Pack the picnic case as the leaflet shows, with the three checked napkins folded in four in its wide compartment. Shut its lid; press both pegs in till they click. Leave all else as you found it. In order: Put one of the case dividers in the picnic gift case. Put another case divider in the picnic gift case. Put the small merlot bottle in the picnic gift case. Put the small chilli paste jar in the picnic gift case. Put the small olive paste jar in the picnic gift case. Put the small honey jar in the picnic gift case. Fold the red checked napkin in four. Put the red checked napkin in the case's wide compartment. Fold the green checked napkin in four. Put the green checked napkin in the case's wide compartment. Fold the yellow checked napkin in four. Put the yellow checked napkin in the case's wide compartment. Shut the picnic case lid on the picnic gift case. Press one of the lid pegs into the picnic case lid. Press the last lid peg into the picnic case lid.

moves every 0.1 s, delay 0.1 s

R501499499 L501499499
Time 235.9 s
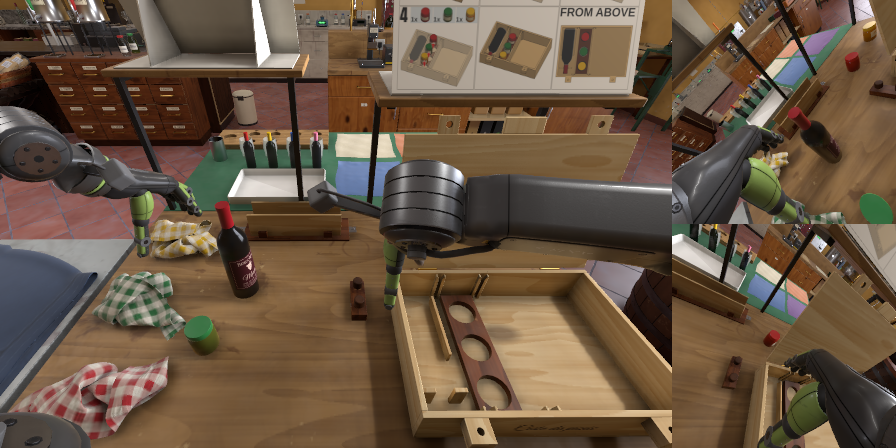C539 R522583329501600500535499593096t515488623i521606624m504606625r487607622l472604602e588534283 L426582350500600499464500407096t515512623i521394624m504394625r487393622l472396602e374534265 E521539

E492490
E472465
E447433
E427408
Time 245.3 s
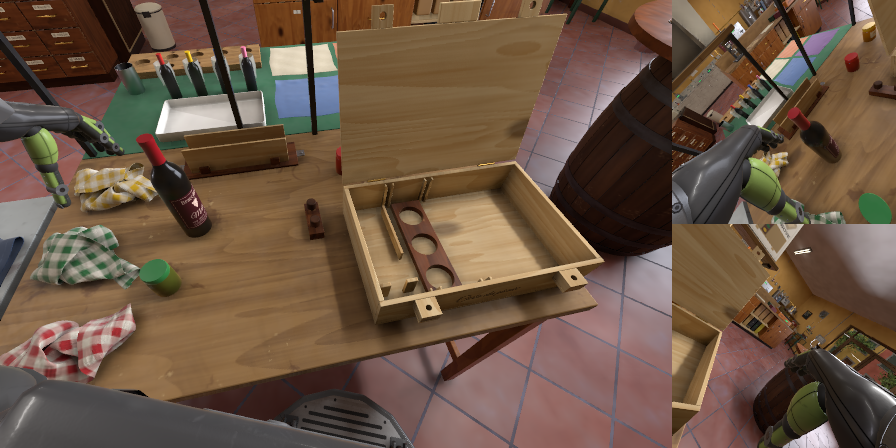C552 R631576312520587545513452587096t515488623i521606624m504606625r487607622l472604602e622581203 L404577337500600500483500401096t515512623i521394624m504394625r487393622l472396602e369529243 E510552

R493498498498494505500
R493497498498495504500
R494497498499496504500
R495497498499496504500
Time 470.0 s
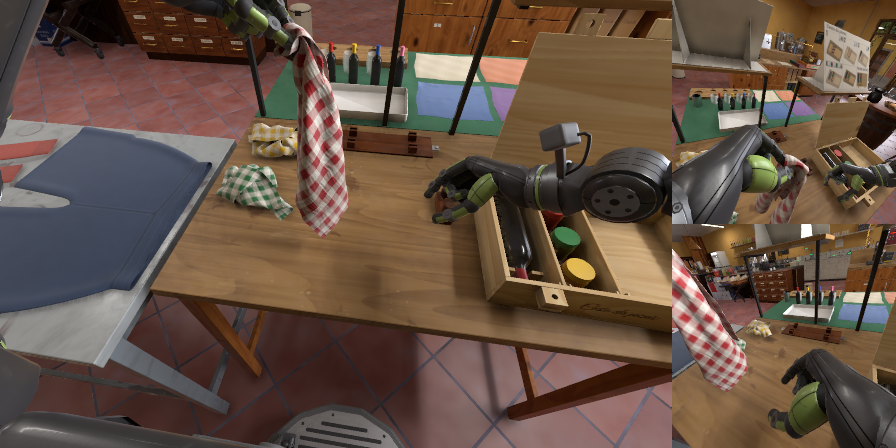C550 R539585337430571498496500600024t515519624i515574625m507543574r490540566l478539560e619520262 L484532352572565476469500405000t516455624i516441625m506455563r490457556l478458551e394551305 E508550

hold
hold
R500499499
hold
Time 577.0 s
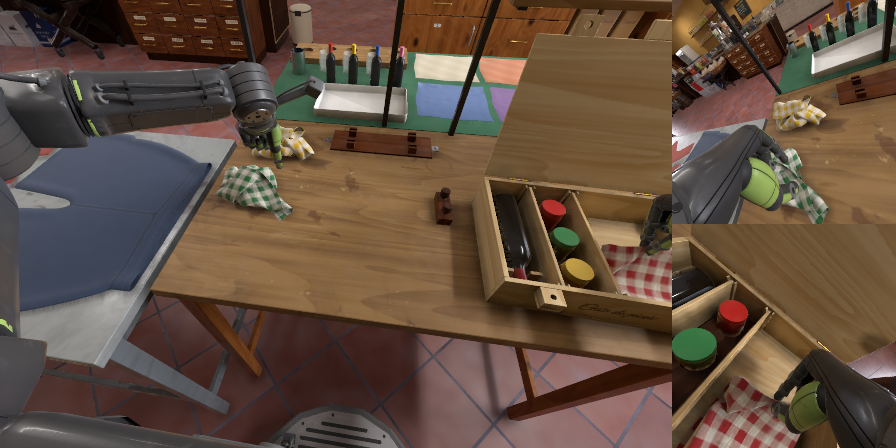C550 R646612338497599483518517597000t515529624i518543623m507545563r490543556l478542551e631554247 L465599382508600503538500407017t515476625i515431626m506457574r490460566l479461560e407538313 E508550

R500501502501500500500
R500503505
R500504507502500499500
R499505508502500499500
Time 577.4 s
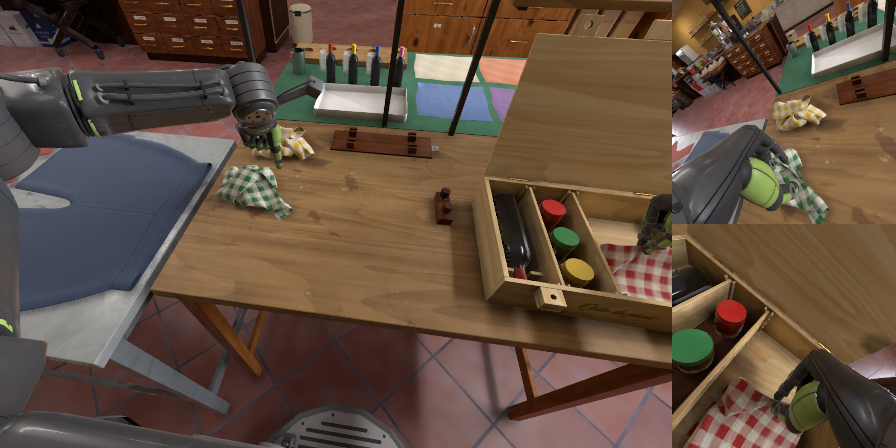C550 R647613339497599484518516597000t515529624i518543623m507545563r490543556l478542551e630554249 L465599382508600503538500407017t515476625i515431626m506457574r490460566l479461560e407538313 E508550

R500505507502500500500
R500505507503500500500
R500506506503500499500
R500506506503500499500
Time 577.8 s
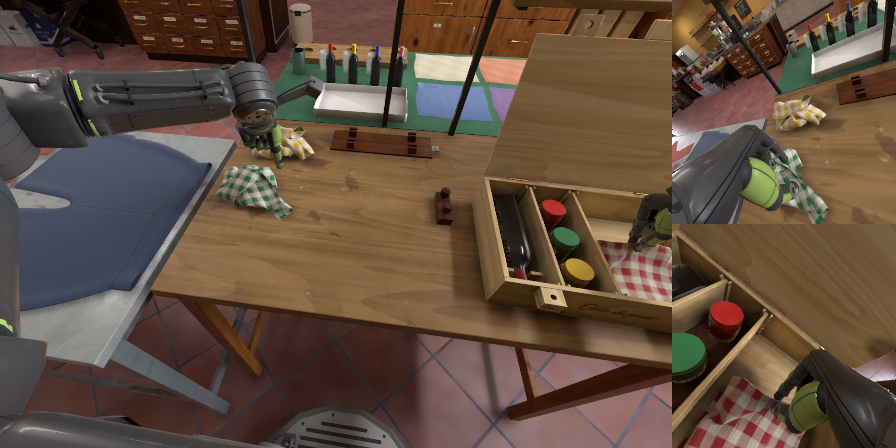C550 R647616343498599488518512598000t515529624i518543623m507545563r490543556l478542551e630556251 L465599382508600503538500407017t515476625i515431626m506457574r490460566l479461560e407538313 E508550

R500505506503500499500
R500506506504500499500
R500506506504500499500
R500504504503500499500
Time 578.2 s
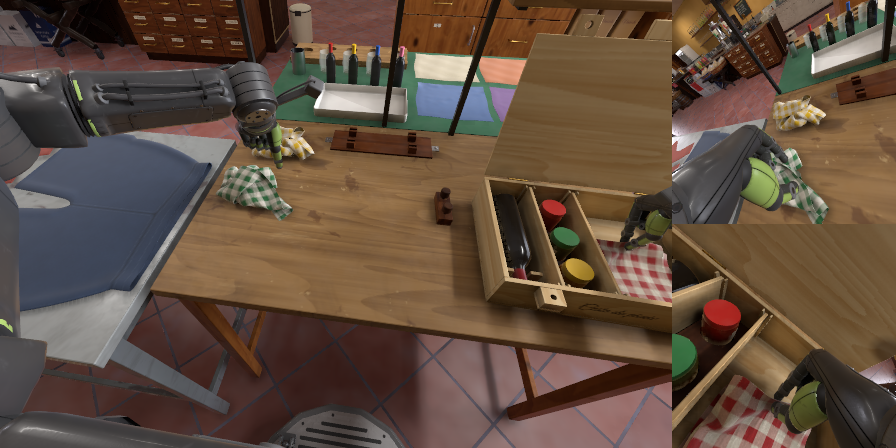C550 R648620346499600493518508598000t515529624i518543623m507545563r490543556l478542551e629557252 L465599382508600503538500407017t515476625i515431626m506457574r490460566l479461560e407538313 E508550

R499502502
R499500500501500500500
hold
hold
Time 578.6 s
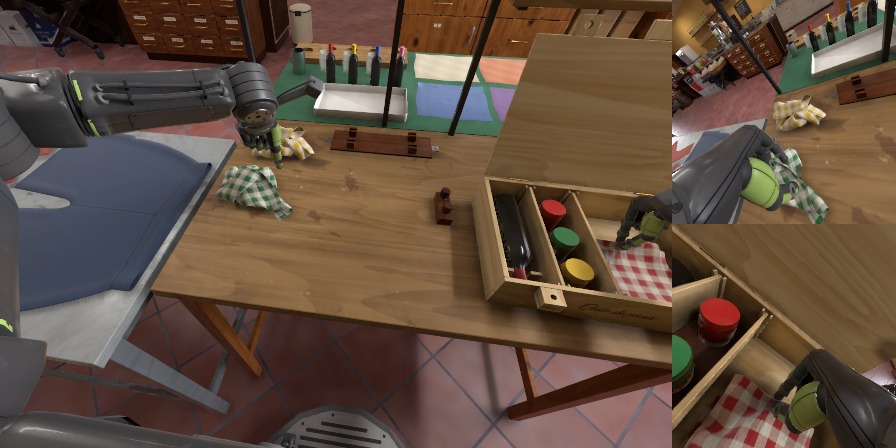C550 R648621347499600495518505598000t515529624i518543623m507545563r490543556l478542551e629558253 L465599382508600503538500407017t515476625i515431626m506457574r490460566l479461560e407538313 E508550

Rt502517495i502488493m500500501
Rt501510498i500501499m500499505r500500503l501499503
Rt500502500i497516502m500498508r500498504l501497505
Rt500498501i497520502m500500506r500497508l500498504
Rt500495501i497520501m500500506
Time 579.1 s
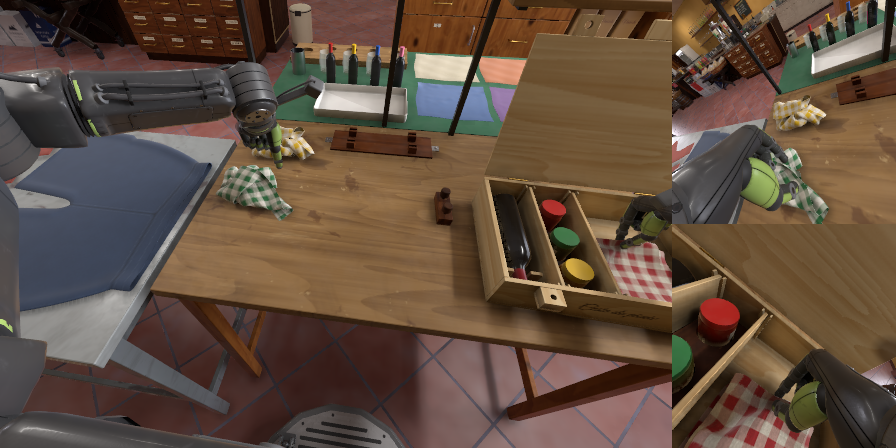C550 R648621347499600495518505598000t515533623i517549624m507544568r490542559l479540554e629558253 L465599382508600503538500407017t515476625i515431626m506457574r490460566l479461560e407538313 E508550

Ri499510501m500500504r500499505l500500502
Ri500503500m500500502
Rm499500501
Ri500499500l500500502
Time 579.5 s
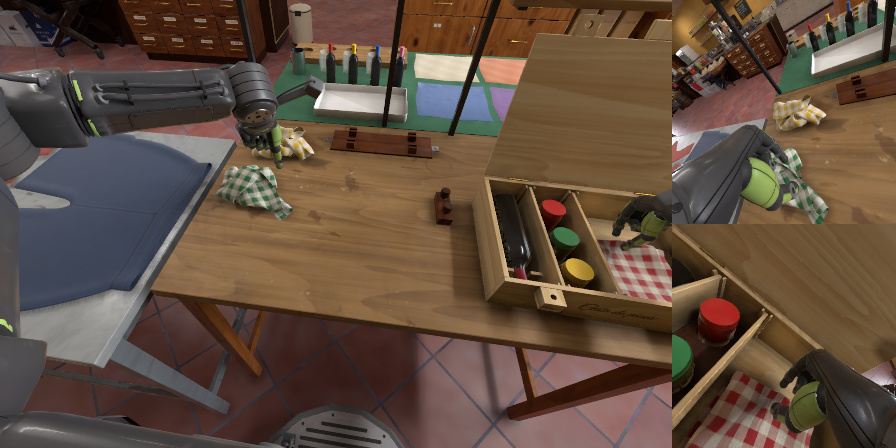C550 R648621347499600495518505598012t515528624i515566625m506544574r490540566l478539557e629558253 L465599382508600503538500407017t515476625i515431626m506457574r490460566l479461560e407538313 E508550

Rm500500501
Rt500501500
Rl501500501
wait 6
R499495501
R499490503501500499500
R499485503502500499500e501493502
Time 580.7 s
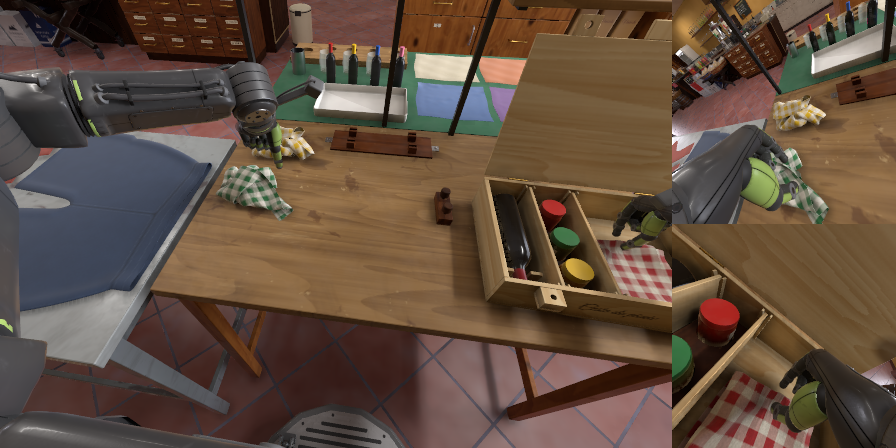C550 R648620348499600495518505598011t515529624i515566625m507544574r490540566l479539559e629558253 L465599382508600503538500407017t515476625i515431626m506457574r490460566l479461560e407538313 E508550

R499482501502500500500
R499479499502500500500
R498476499502500500500
R497476499502500499500
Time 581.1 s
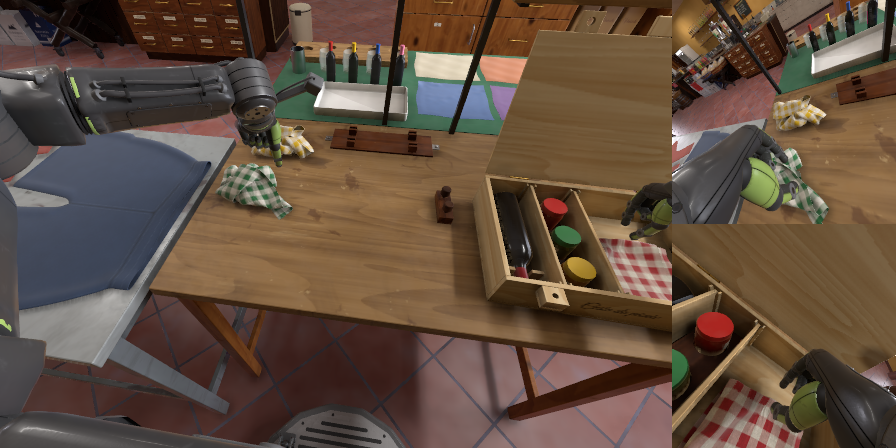C550 R648612349500600498518502598011t515529624i515566625m507544574r490540566l479539559e630554252 L465598382508600503538500407017t515476625i515431626m506457574r490460566l479461560e407538313 E508550

R496477498502500499500
R495477497502500500500
R494477496502500500500
R494477495
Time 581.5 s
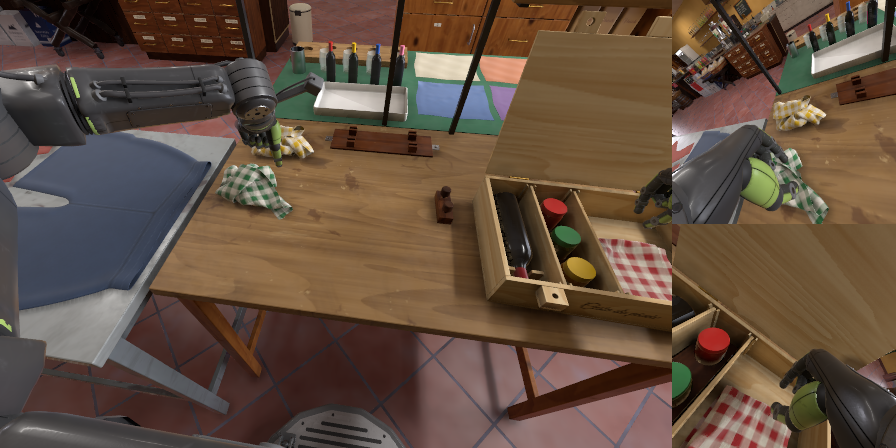C550 R647603348500600501518499598011t515529624i515566625m507544574r490540566l479539559e631552249 L465598382508600503538500407017t515476625i515431626m506457574r490460566l479461560e407538313 E508550

R493478493501500500500
R491479492502500500500
R491480491502500499500
R492482491
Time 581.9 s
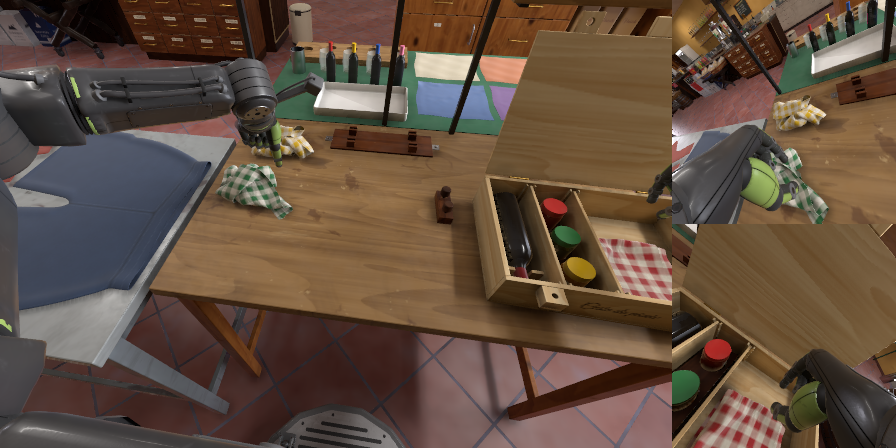C550 R644594346501600503518497598011t515529624i515566625m507544574r490540566l479539559e631550244 L465598382508600503538499407017t515476625i515431626m506457574r490460566l479461560e407538313 E508550

R492485492501500500500
R494489494
R495492495
hold
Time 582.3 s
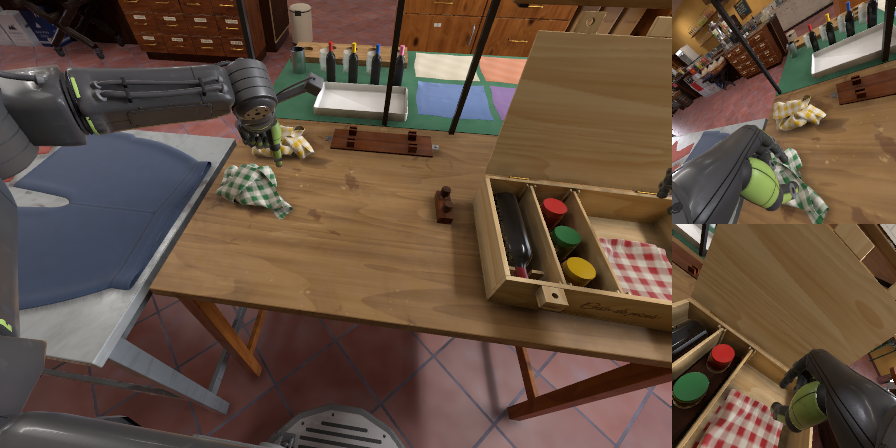C550 R641588343501600505518495598011t515529624i515566625m507544574r490540566l479539559e632550241 L465598382508600503538500407017t515476625i515431626m506457574r490460566l479461560e407538313 E508550

hold
R499498499
hold
R497498499t500499500i499501500 Lt500503500i499496500
R491497499501500502500 L496498500500501500500
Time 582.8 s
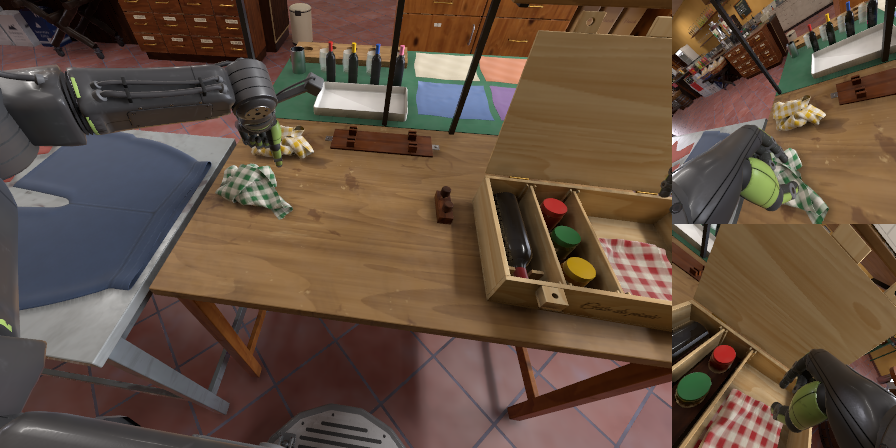C550 R641587342501600505518495598011t515529624i515566625m507544574r490540566l479539559e632549240 L465598382508600503538500407017t515476625i515431626m506457574r490460566l479461560e407538313 E508550

R483495500501500504500 L493497502500502500500
R474493500500499507500 L489497504501502501500
R467492500500499509500 L487497505501503501500
R462492501501499510500e499496501 L486497506500504501500
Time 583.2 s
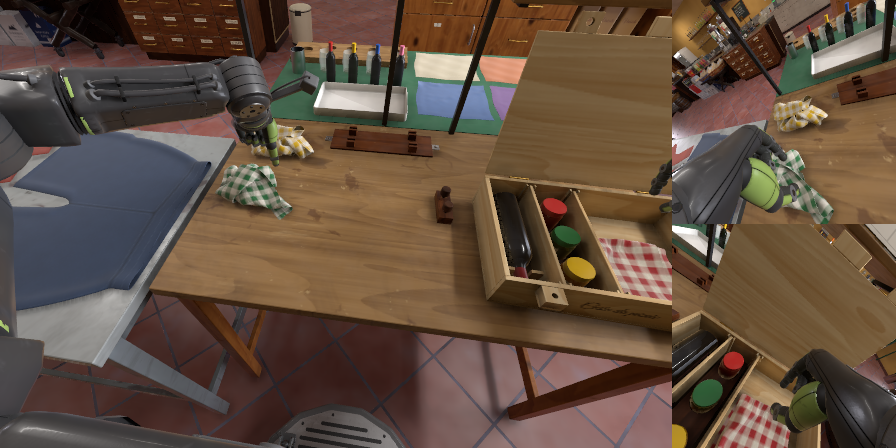C550 R634585342495600505518496598013t515528624i515567625m507544574r490540566l479539559e632549240 L463598383508600503536500407022t515479625i515428626m506457574r490460566l479461560e406538312 E508550

R458492501501499511500 L484496507500504501500
R456492501501499512500 L484497507501504501500
R457493501501499512500 L484498506501504501500
R457494502501498512500 L484497507501505501500
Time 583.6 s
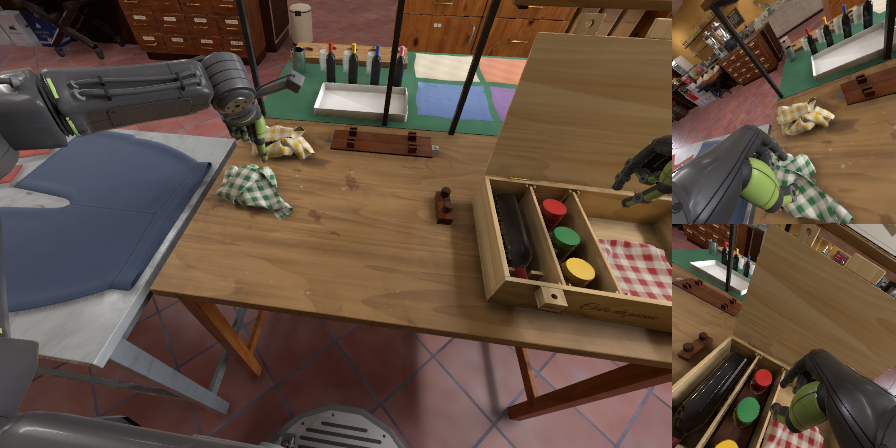C550 R616583343479598506517498599013t515528624i515567625m507544574r490540566l479539559e632549240 L457597387506600503530501405022t515479625i515427626m506457574r490460566l479461560e403539310 E508550

R456496502500498512500 L483497507500505501500
R456497502501499512500 L483498507500504501500
R456497503502499512500 L484498507501504501500
R458499503502500513500 L485498507501504501500e496499497
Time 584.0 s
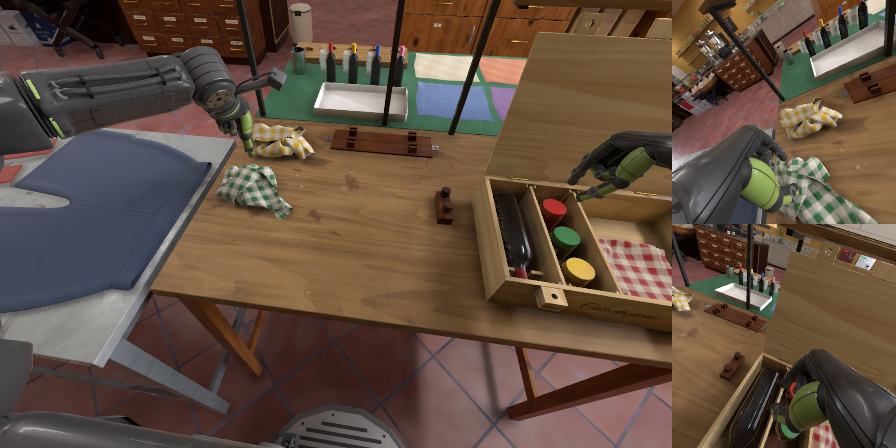C550 R597581344462592506515499599013t515528624i515567625m507544574r490540566l479539559e632550243 L450597390505600503523502403022t515479625i515427626m506457574r490460566l479461560e400540308 E508550

R457500503502500513500 L484498507501504501500e496498497
R456500503502500513500 L484499507501505501500
R456500503502500513500 L484500507500505502500
R457500503502500513500e498502513 L484500506500504501500
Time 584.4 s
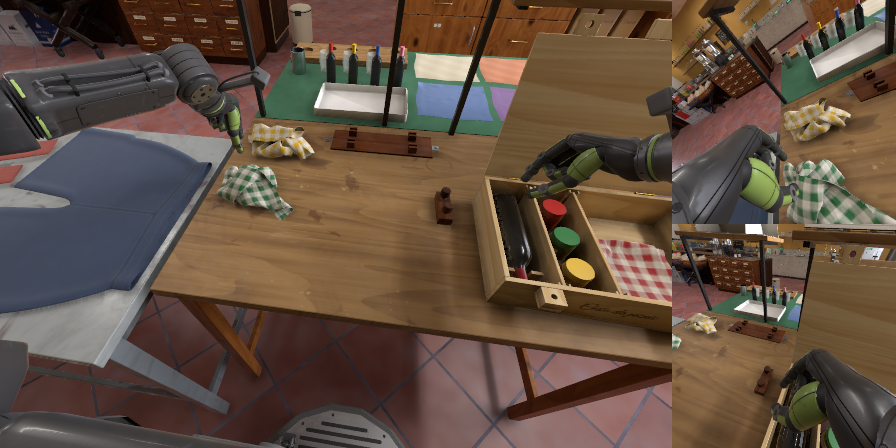C550 R577581345445583508515500599013t515528624i515567625m507544574r490540566l479539559e631551247 L443596394503600504517503401022t515479625i515427626m506457574r490460566l479461560e397540307 E508550

R458500503502500512500e496501515 L484500506501504501500
R457500503502500513500e495503517 L484500507501505501500
R458501504502500513500 L485500507501504501500
R462501503502500511500 L487500506501503501500
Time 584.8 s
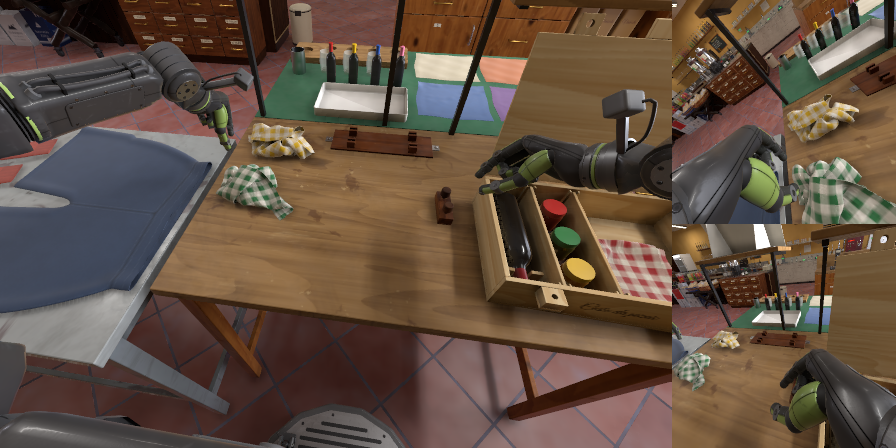C550 R558581347430571510514500599013t515528624i515567625m507544574r490540566l479539559e630552253 L436597397501600504509504401022t515479625i515427626m506457574r490460566l479461560e396541306 E508550

R468500503502500509500 L489500505501503501500
R476499502502500507500 L491500503500503501500
R484499501501501505500 L494500501
R492499500 L497499500500501500500
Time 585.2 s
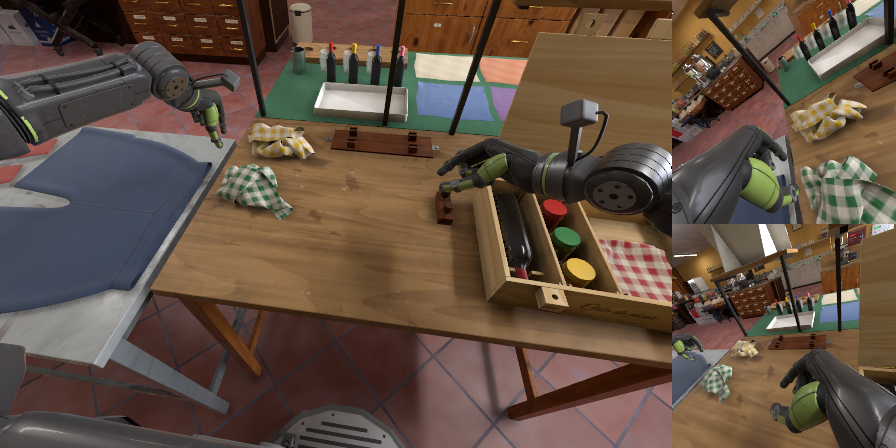C550 R544581348421560511514500599013t515528624i515567625m507544574r490540566l479539559e628555259 L431598399500600505505505400022t515479625i515427626m506457574r490460566l479461560e395542305 E508550

R498499499500500501500
hold
L501499499
hold
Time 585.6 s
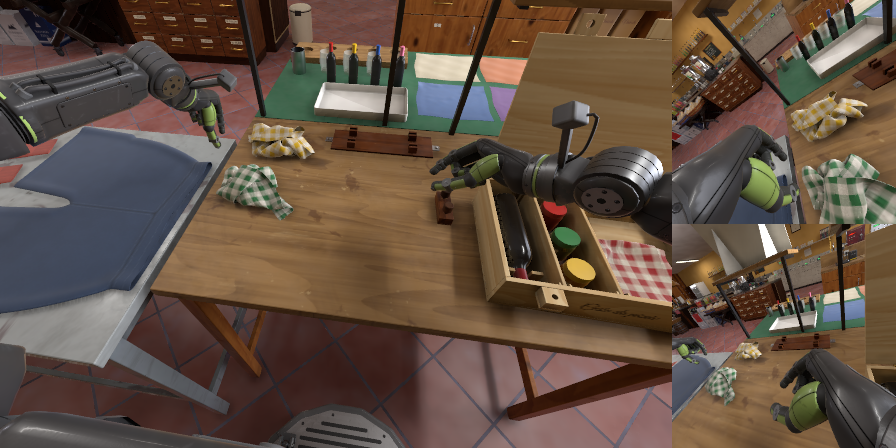C550 R541581349419558512514500599013t515528624i515567625m507544574r490540566l479539559e627555260 L430598400500600504504504400022t515479625i515427626m506457574r490460566l479461560e395542305 E508550

hold
R501500499
hold
hold
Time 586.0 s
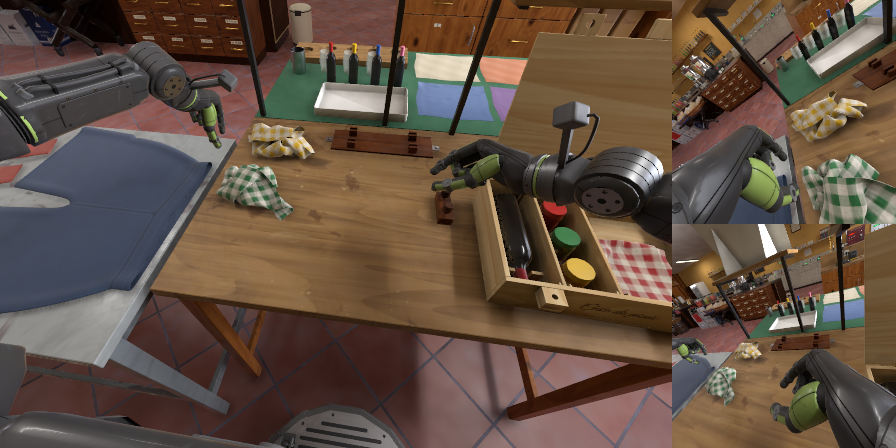C550 R542581349419558512514500599013t515528624i515567625m507544574r490540566l479539559e627556260 L431598400500600504504504400022t515479625i515427626m506457574r490460566l479461560e395542305 E508550

hold
L503500498500502500500
L506503496500505500500
L509507495501508500500
L511509494501511500500
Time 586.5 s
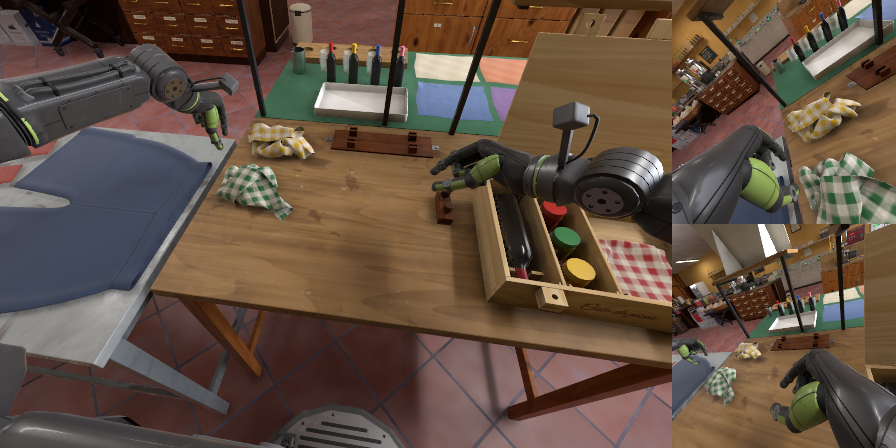C550 R542581349419558512514500599013t515528624i515567625m507544574r490540566l479539559e627556260 L432599399500600505499505400022t515479625i515427626m506457574r490460566l479461560e395543305 E508550

L512510493500512500500
L511511493500513500500
L510512494500513500500
L509514495500513500500
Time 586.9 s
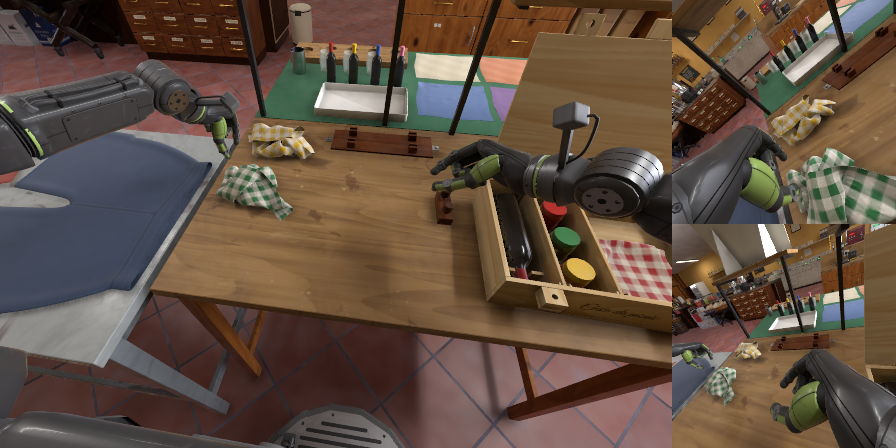C550 R542581349419558512514500599013t515528624i515567625m507544574r490540566l479539559e627556260 L437604397501600505480505402022t515479625i515427626m506457574r490460566l479461560e394546305 E508550

L508514496500511500500
L507515495500508500500e502506502
L506516496e502504501
L505516496e503505503
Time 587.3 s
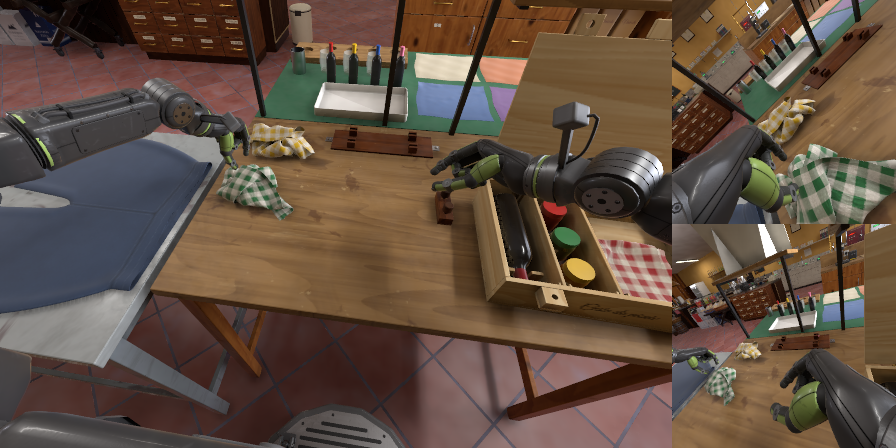C550 R542581349419558512514500599013t515528624i515567625m507544574r490540566l479539559e627556260 L441611395502600504466505406022t515479625i515427626m506457574r490460566l479461560e394549305 E508550

L504517497e503506502
L503515498
L502512498
L501507498
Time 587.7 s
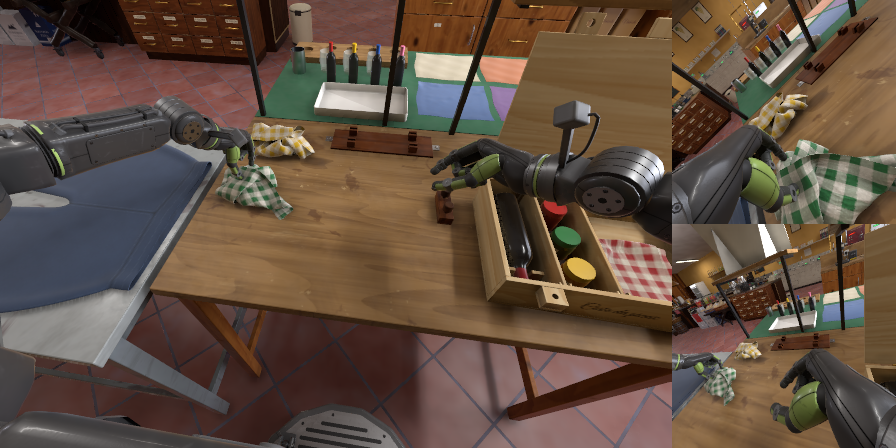C550 R542581349419558512514500599013t515528624i515567625m507544574r490540566l479539559e627555260 L442618394502600504466505406022t515479625i515427626m506457574r490460566l479461560e395551306 E508550

hold
hold
hold
Lt500493500i500507500
hold
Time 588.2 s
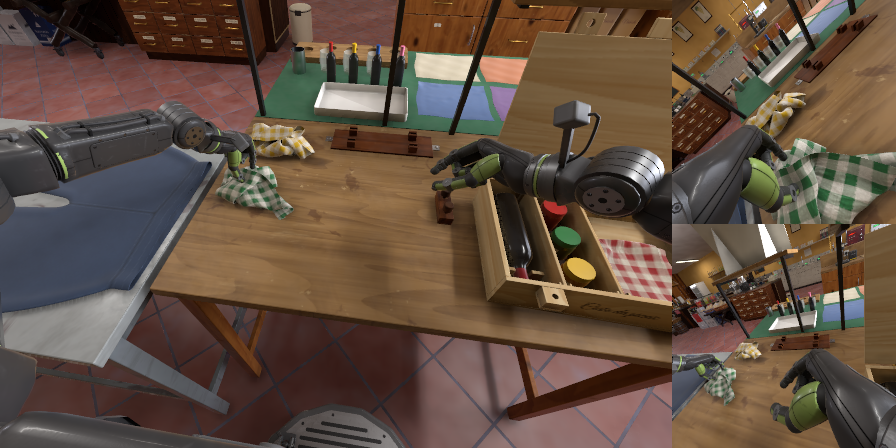C550 R542581349419558512514500599013t515528624i515567625m507544574r490540566l479539559e627555260 L442620394502600504466505406022t515478625i515428626m506457574r490460566l479461560e395552306 E508550

Li500508500
Lt500495500i501508500
Lt500495500i501508500
Lt500495500i501508500
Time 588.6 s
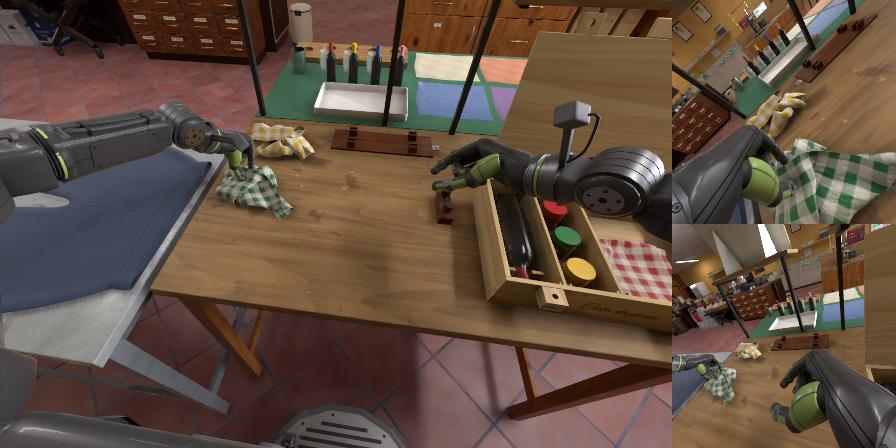C550 R542581349419558512514500599013t515528624i515567625m507544574r490540566l479539559e627555260 L442620394502600504466505406009t515471625i515438626m506457574r490460566l479461560e395552306 E508550

Lt500495500i501508500
Lt500495499i501508499
Lt500494499i501508498
Lt500495500i501507498
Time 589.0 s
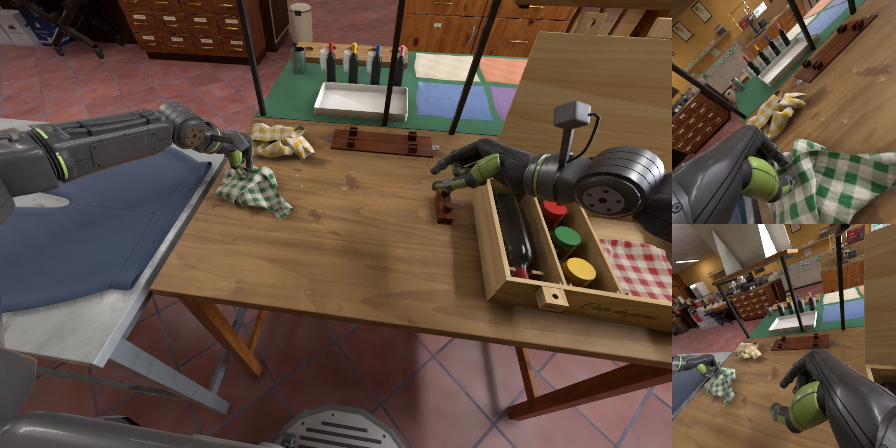C550 R542581349419558512514500599013t515528624i515567625m507544574r490540566l479539559e627555260 L442620394502600504466505406000t515465624i517447626m506457574r490460566l479461560e395552306 E508550

hold
Lt500495500
Lt500493500
Lt500491499
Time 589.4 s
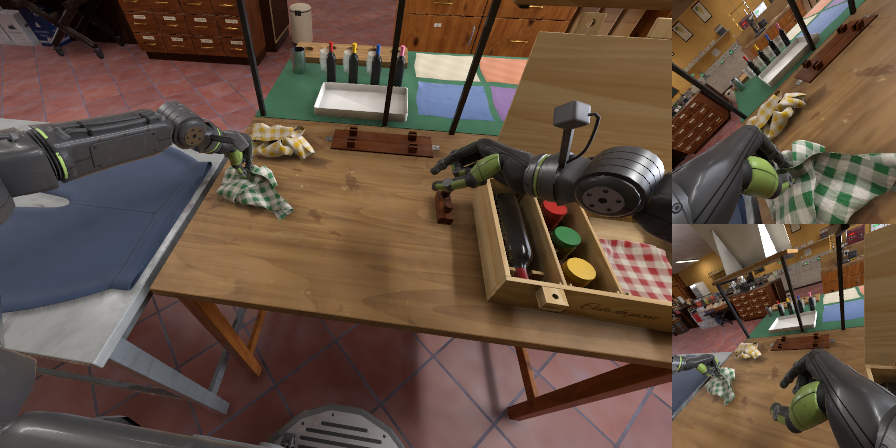C550 R542581349419558512514500599013t515528624i515567625m507544574r490540566l479539559e627555260 L442620394502600504466505406000t515463625i517448626m506457574r490460566l479461560e395552306 E508550

Lt501493498i501504499
Lt501486495i502512496m500500498r500500498l500500498
Lt502480492i503519492m500500497r500500497
Lt503477491i504521491m500500497l500500497
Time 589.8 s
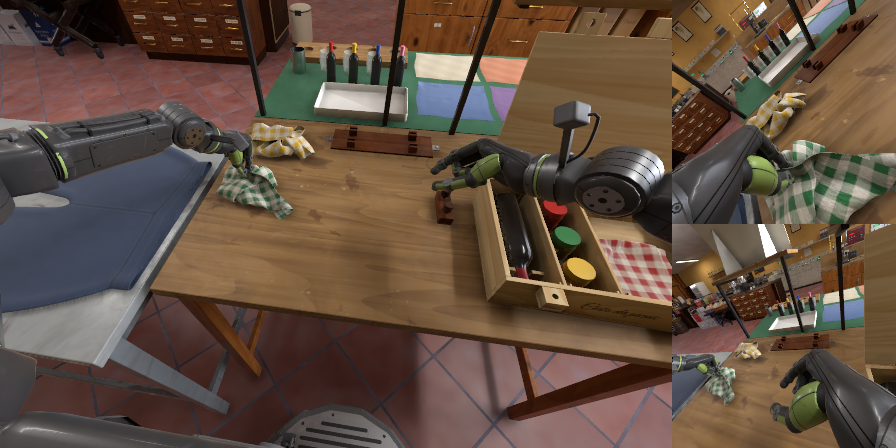C550 R542581349419558512514500599013t515528624i515567625m507544574r490540566l479539559e627555260 L442620394502600504466505406000t515462626i517448626m506457573r490460565l479461559e395552306 E508550

Lt502477491i503521491m500500497r500500497
Lm500500497r500500497l501500498
Lm500500497r500500497l501499498
Lm500500497r500500497l501499498
Lm500500497r500500497l500500498
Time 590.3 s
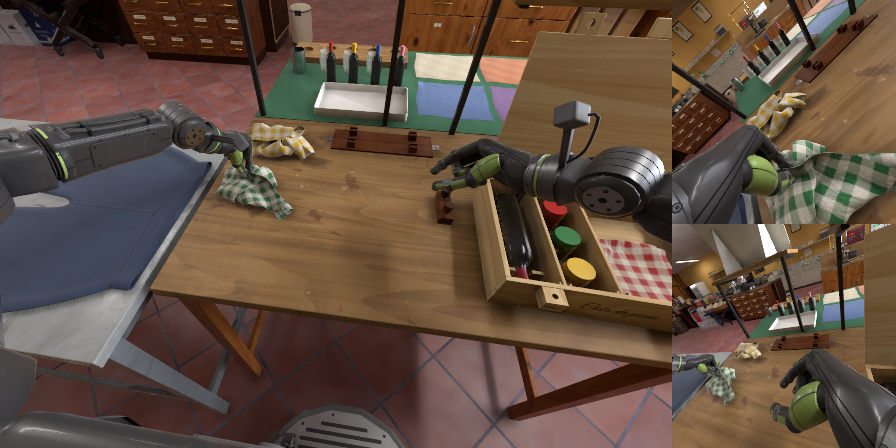C550 R542581349419558512514500599013t515528624i515567625m507544574r490540566l479539559e627555260 L442620394502600504466505406000t515462626i517448626m506457568r490460561l479460555e395552306 E508550

Lm500500497l500500498
Lm500500497r500499498l500500498
Ll500499498
Lm500499498r499499498
Lr499499499
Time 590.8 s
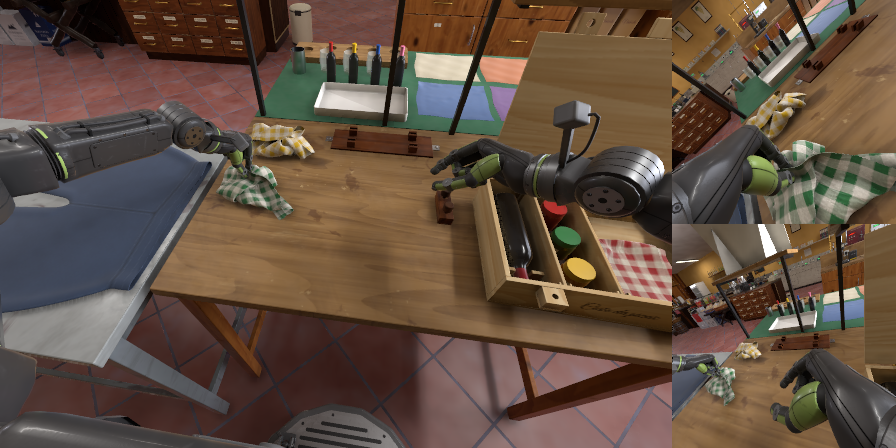C550 R542581349419558512514500599013t515528624i515567625m507544574r490540566l479539559e627555260 L442620394502600504466505406000t515462626i517448626m506456564r491459558l479459552e395552306 E508550

Ll500499499
Lr500498499
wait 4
L500496499
L501492498
L502486497
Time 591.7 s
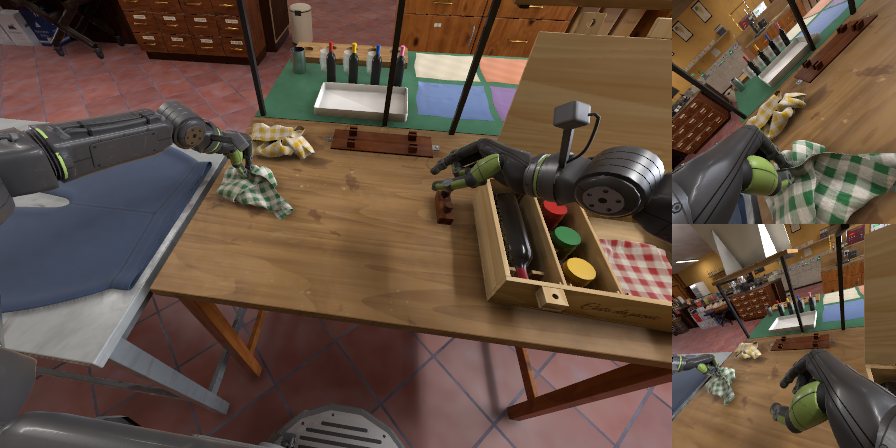C550 R542581349419558512514500599013t515528624i515567625m507544574r490540566l479539559e627555260 L442619394502600504466505406000t515462626i517448626m506455563r490457556l478458551e395552306 E508550

L502483496
L503482495
L504483494
L504482494
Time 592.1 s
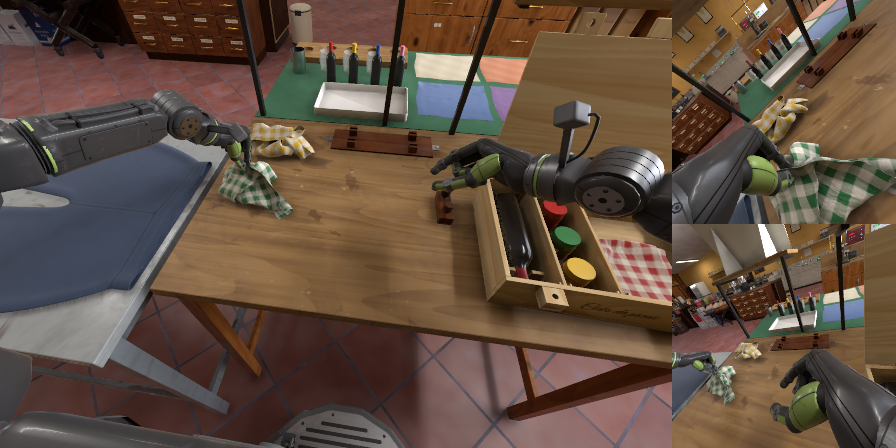C550 R542581349419558512514500599013t515528624i515567625m507544574r490540566l479539559e627555260 L443613393502600504466505406000t515462626i517448626m506455563r490457556l478458551e394549305 E508550

L504483494
L505483493
L506484492
L507484492
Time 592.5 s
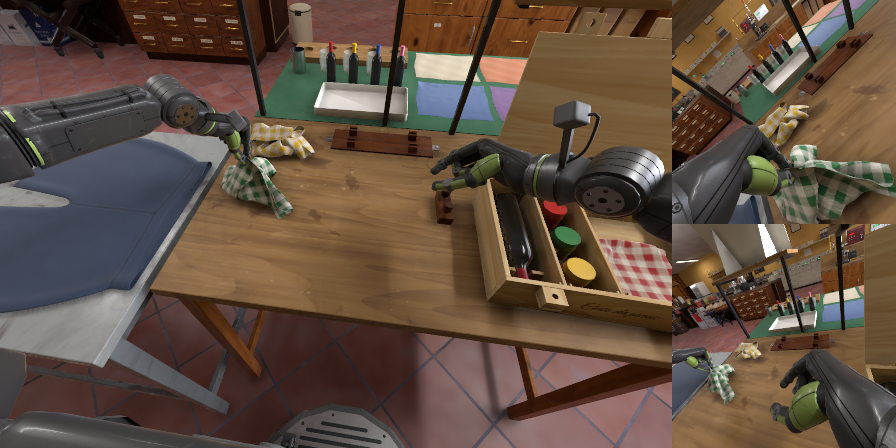C550 R542581349419558512514500599013t515528624i515567625m507544574r490540566l479539559e627555260 L445606390502600504466505406000t515462626i517448626m506455563r490457556l478458551e392547303 E508550

L507485492e499491498
L505489493
L503493495
hold
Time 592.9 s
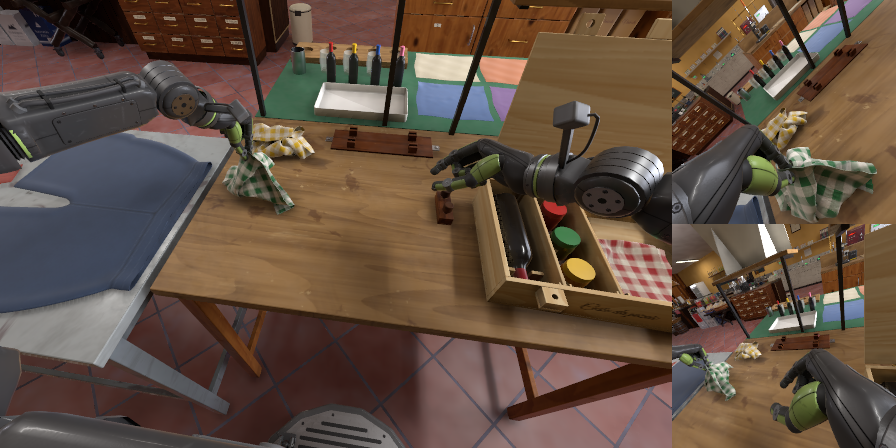C550 R542581349419558512514500599013t515528624i515567625m507544574r490540566l479539559e627556260 L448601388502600505466505406000t515462626i517448626m506455563r490457556l478458551e392544303 E508550

hold
hold
hold
hold
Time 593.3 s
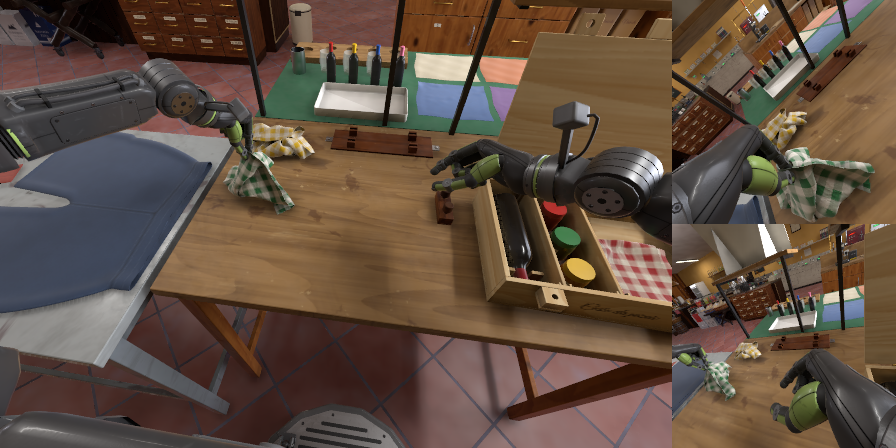C550 R542581349419558512514500599013t515528624i515567625m507544574r490540566l479539559e627556260 L448600387502600504466505406000t515462626i517448626m506455563r490457556l478458551e392543302 E508550

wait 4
L503492497499500498500
L505484495498499496500
L508476493498498494500
L510472491497498493500
